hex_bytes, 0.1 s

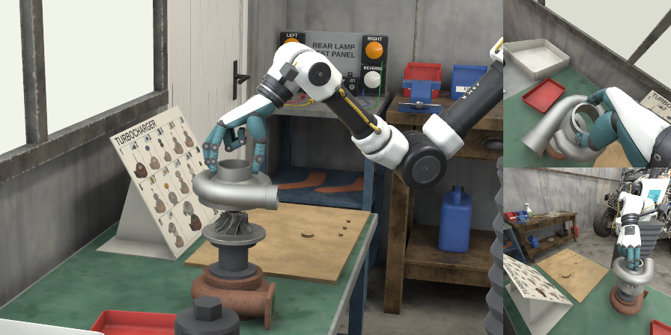R -19 382 1499, -1 97 -24, -100 -1 0, 60, tips 14 15 124, 23 90 127, 6 91 126, -10 43 56, -22 42 51. Base. Camera 655, 0 25 97, 100 -2 0

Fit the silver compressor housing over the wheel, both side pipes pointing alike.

8257FE82D801809801872800800800800800800800800800800800800800800800800800800
